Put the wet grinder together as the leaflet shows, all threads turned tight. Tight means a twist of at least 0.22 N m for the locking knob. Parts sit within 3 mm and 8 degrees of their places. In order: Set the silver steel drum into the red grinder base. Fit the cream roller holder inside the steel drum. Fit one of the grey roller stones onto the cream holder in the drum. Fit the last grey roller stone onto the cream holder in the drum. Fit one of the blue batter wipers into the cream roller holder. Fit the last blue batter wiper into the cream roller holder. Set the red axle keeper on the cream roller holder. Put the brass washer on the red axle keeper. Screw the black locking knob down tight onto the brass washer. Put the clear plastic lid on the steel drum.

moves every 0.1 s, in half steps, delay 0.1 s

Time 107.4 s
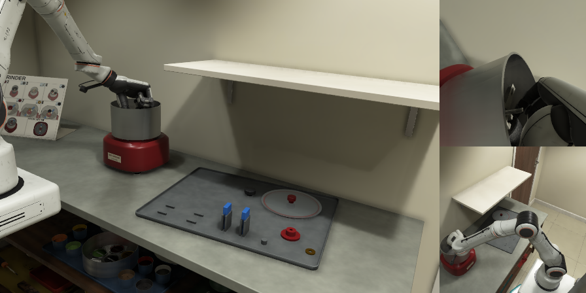C519 R432587587547586480555490583042t521523677i521609678m509564590r486561580l469558573e376472486

R501460496m500500508r500499504l501499505
R501430496m500501506r500500503
R502408497l501500502
R501400486502504501500m500500502r500500503l501500503
R497408463502510504500r500500503
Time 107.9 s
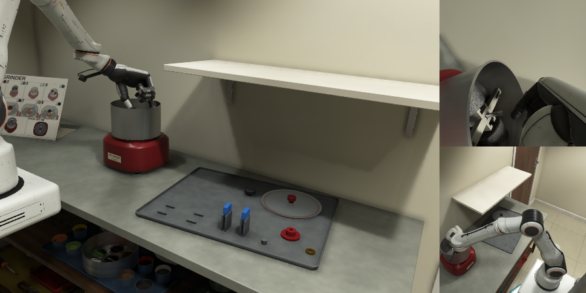C519 R432573587548586480554489583041t521524677i521609678m509562605r486558589l469555581e375467480

R494432434504516505500r500500503l500500502
R491466408505522504500r500500503l500500502
R493494392506528505500r500499502
R498504389505530506500
R508510389505530506500
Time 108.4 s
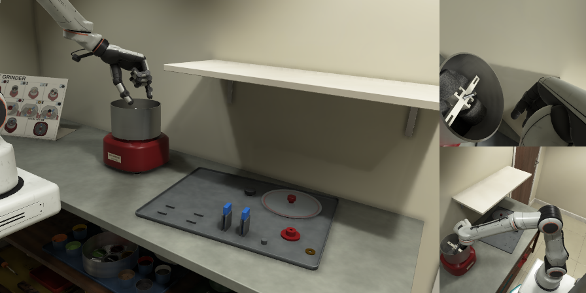C519 R430559568541589478567487573040t521524677i521609678m509562605r486558593l469555585e372459462

R518518391504530505500
R531526394502530507500
R545532402502530507500
R556536407502528507500
R562540416502526504500
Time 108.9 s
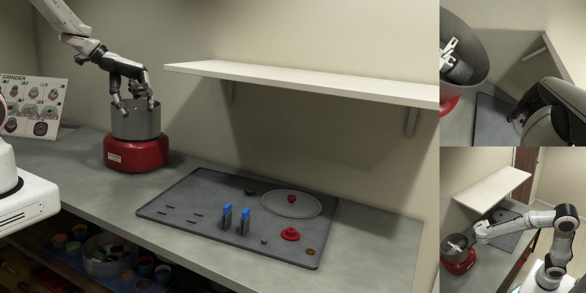C519 R436565540529592474585488552040t521524677i521609678m509562605r486557594l469555585e372455448

R567542420502524504500
R569542424502524504500
R573542425503524502500
R576542427503524502500
R580544430503524502500
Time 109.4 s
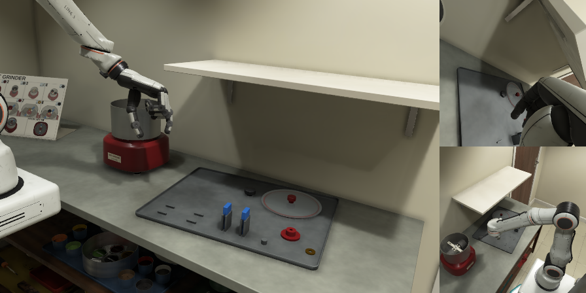C519 R453576519518594472595492531040t521524677i521609678m509562605r486557594l469555585e375455447

R580542435503524502500
R584542437503524500500
R584542437503524500500
R585540439504524501500
R585538439504524501500
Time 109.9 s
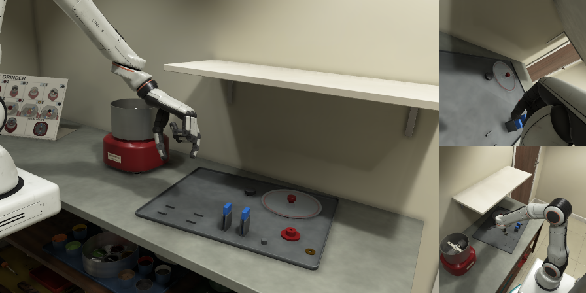C519 R475588502507596472600495509040t521524677i521609678m509562605r486557594l469555585e385458453

R586536437506524499500
R586532437506526499500
R586528437506528499500
R588528435506530499500
R588526435507530498500
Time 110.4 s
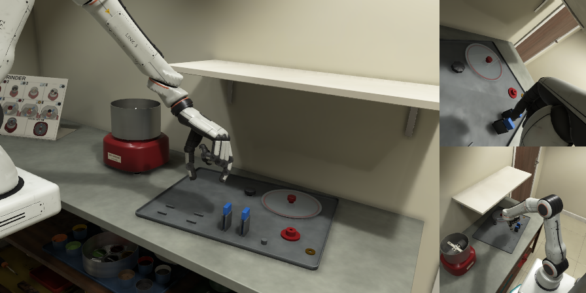C519 R497597486498597477599498484040t521524677i521609678m509562605r486557594l469555585e402464457

R585524439507528498500
R575518446504526498500
R557514457504520498500
R535508473502512497500
hold
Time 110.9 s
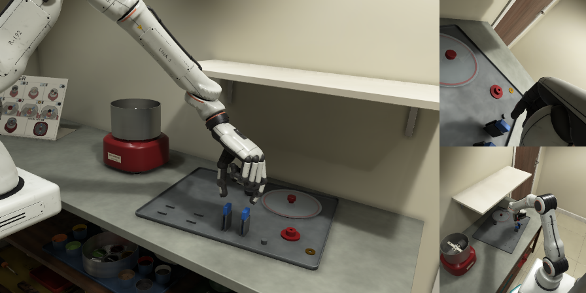C519 R518603471492598484592501461040t521524677i521609678m509562605r486557594l469555585e418473456

R501500498
hold
hold
hold
hold
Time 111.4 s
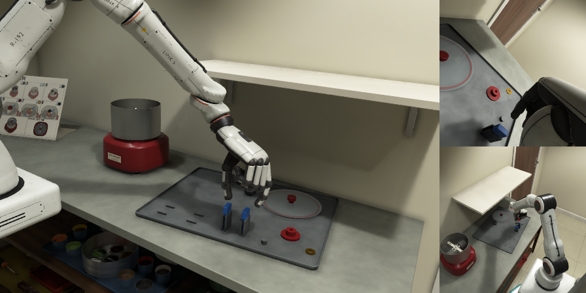C519 R520604470493598484591500459040t521524677i521609678m509562605r486557594l469555585e419474456

R496498502
hold
hold
hold
R501504496500496500500t500507500i500494500
R503510492500494500500t500512500i500489500
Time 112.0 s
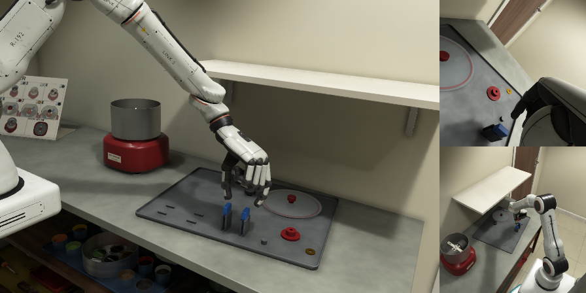C519 R520604470493598484591500459040t521524677i521609678m509562605r486557594l469555585e419474457

R503516492500492500500t500512500i500488500
R505516494501492498500t500503499i500497499l501500499
R504518495501494498500t501507499i501493499m500500497r500500497l501501497
R502522494500496500500t500499500i500501500m500500501r500500501l501500500
R500526497t500503500i500497500m499500500r499500500l501500500
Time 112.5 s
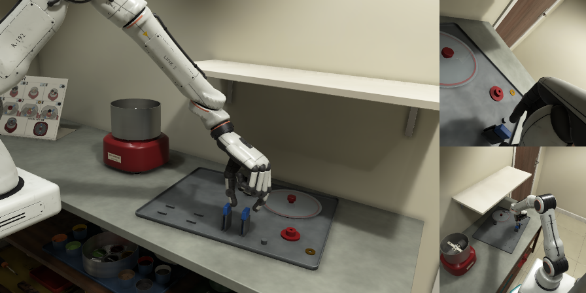C519 R521608468494598484594500465023t521535676i522598677m509562604r486557593l470555584e421475456

R500524497t500505499i500494499m500500497r500501497l500500498
R500514500t500499500i499501500m500500501r500500501l500500501
Rt500502500i500498500m500500501r500500501l500500501
Rt500497501i499502501m500500503r500500503
Rt500502500i500498500r499500500
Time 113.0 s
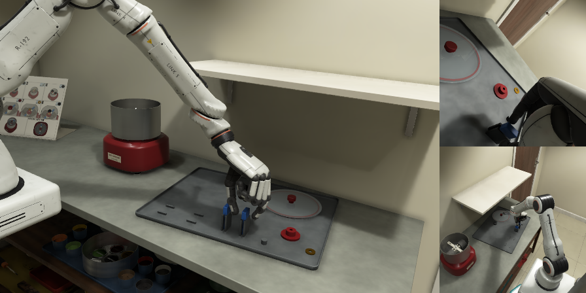C519 R522614468494598484594500466019t521538676i522596678m509561604r486557593l470555584e424477457

Rt500501500i499500500r500500501
Rt500505500i500495500m500501501
Ri500496500
Ri500495500
Rt500503500i500495500
Rt500503500
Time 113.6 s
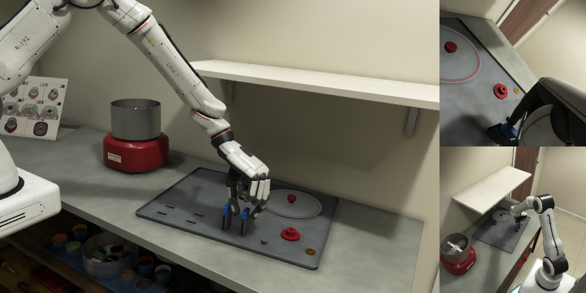C519 R522613468494598484594500466013t521543676i522592678m509562605r486557594l470555585e423477457

Rt500504500i500495500
Rt500504500i501495500
Rt500504500i501495500
Rt500504500i501495500
Rt500504500i500495500
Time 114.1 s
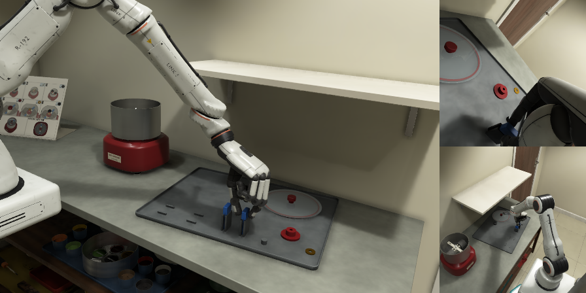C519 R522613468494598484594500466004t522548676i523584678m509562606r486557594l470555585e423477457

Rt500504500i499500500
Rt499500500i500498499
Rt500503499i501494498m500500499r500500498l500500499
Rt501507498i502489497m500499495r500500496l501500496
Rt501511496i502488496r500500496
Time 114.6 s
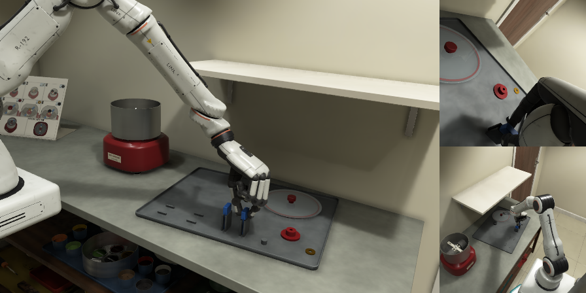C519 R522613468494598484594500466000t521551677i522582678m509562606r486557594l470555584e423477457

Rt501510497m500500495r500500496l501501496
Rt501510497i502488497m500500495r500500496l501501496
R496494499r500500496
R496472499m500500496r500501496l501501497
R496446499i502488496m500500496r500501496l500501497
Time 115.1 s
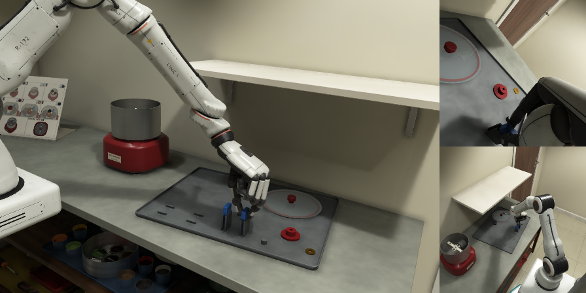C519 R522613468494598484594500465000t522552676i523581679m509562598r486557587l470557578e423477457

R492418501
R484402501500500500500m500500496r499501496l500501497
R461402506500500497500m500500496
R437414508498500496500
R422422512496500495500t501511497m500501497r500502498l500501499
